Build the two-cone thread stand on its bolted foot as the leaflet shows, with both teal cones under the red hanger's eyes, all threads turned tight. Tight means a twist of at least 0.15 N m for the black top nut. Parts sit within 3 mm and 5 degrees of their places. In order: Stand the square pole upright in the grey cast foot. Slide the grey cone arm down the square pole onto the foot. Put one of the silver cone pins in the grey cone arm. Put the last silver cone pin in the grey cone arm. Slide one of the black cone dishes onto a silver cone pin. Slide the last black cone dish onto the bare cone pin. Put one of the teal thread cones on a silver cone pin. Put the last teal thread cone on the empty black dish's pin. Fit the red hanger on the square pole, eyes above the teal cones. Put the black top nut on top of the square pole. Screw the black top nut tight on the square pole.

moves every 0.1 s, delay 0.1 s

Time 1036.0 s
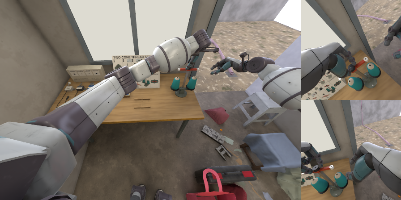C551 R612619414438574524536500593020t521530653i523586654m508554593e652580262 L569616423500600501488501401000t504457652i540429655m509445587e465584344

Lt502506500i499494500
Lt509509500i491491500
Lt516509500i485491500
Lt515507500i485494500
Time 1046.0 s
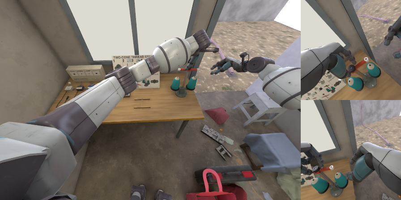C551 R612619414438574524536500593020t521530653i523586654m508554593e652580262 L569616423500600501488501401006t504461652i540424655m509445587e465584343

Lt516507500i486494500
Lt509500499i491501499
Lt504492499i497509499
Lt502487498i500513498
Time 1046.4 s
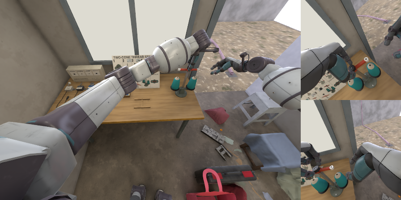C551 R613619414438574524536500593020t521530653i523586654m508554593e652580262 L569616423500600501488501401015t521467652i524419654m509445587e465584344

Lt499488498i502512498
hold
Lt498488498i504512497
Lt497488498i505512497
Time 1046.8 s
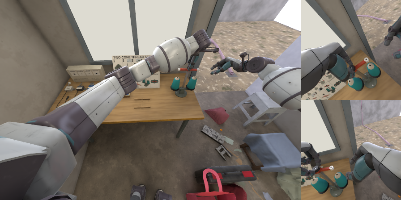C551 R612619414438574524536500593020t521530653i523586654m508554593e652580262 L569616423500600501488501401011t520464652i525422655m509445587e465584344

Lt496487497i505513496
Lt497486497i505514496
Lt497485498i504514496
Lt499484499i503514497
